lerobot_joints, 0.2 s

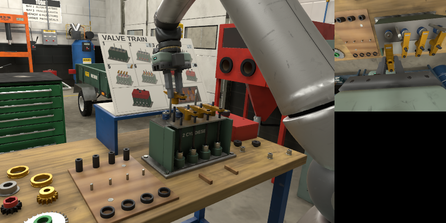R joints -18 32 -37 81 14 88 -20, 540 -65 225, -26 0 -97, 1 -100 0, 21. Torso joints 459. Base. Camera -55 367 366, 80 -54 -26, -55 -83 4
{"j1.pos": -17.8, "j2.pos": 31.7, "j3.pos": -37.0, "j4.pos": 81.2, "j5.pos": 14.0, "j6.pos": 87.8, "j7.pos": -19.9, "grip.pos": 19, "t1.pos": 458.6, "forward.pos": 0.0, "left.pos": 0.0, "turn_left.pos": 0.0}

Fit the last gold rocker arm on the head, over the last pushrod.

{"j1.pos": -17.7, "j2.pos": 31.9, "j3.pos": -36.8, "j4.pos": 81.2, "j5.pos": 14.1, "j6.pos": 87.5, "j7.pos": -20.0, "grip.pos": 0, "t1.pos": 458.7, "forward.pos": 0.0, "left.pos": -0.1, "turn_left.pos": 0.0}
